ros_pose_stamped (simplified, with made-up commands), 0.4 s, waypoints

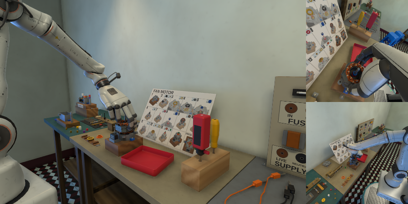R 549 -46 121, 23 -1 -97, -22 -97 -4, 75, tips 22 18 177, 34 114 178, 9 114 178, -15 61 79, -31 59 72. Base. Camera -56 -627 366, 81 56 -17, 57 -82 -1
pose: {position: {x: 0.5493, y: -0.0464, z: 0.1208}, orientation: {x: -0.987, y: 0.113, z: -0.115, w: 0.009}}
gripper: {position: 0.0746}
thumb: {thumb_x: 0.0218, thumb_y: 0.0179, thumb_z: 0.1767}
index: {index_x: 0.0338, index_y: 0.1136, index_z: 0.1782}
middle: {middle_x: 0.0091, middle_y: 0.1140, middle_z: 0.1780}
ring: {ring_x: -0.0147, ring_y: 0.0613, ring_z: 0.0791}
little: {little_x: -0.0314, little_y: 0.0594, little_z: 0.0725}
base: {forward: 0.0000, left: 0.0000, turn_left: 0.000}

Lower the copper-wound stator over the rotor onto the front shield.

pose: {position: {x: 0.5490, y: -0.0464, z: 0.1103}, orientation: {x: -0.987, y: 0.113, z: -0.114, w: 0.008}}
gripper: {position: 0.0596}
thumb: {thumb_x: 0.0252, thumb_y: 0.0569, thumb_z: 0.1687}
index: {index_x: 0.0316, index_y: 0.0933, index_z: 0.1759}
middle: {middle_x: 0.0079, middle_y: 0.0938, middle_z: 0.1736}
ring: {ring_x: -0.0150, ring_y: 0.0619, ring_z: 0.0786}
little: {little_x: -0.0307, little_y: 0.0593, little_z: 0.0726}
base: {forward: 0.0000, left: 0.0002, turn_left: 0.000}
